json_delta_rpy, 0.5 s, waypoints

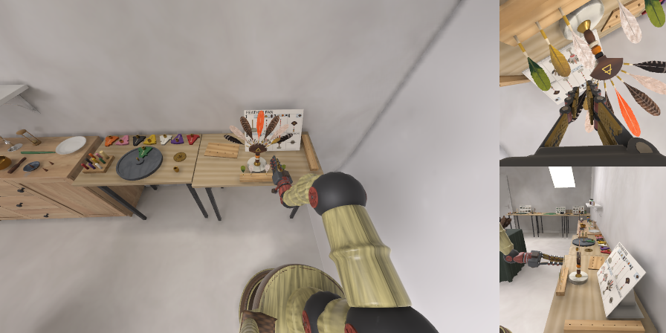R 694 167 191, 94 30 -17, -20 87 45, 16. Base. Camera 51 206 940, 61 11 -79, 17 -98 0

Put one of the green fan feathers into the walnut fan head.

{"arm": {"position": {"x": -27.3, "y": -46.1, "z": -78.8}, "rotation": {"roll": -19.1, "pitch": -4.7, "yaw": 0.2}}, "base": {"forward": 0.1, "left": 0.0, "turn_left": 0.0}}
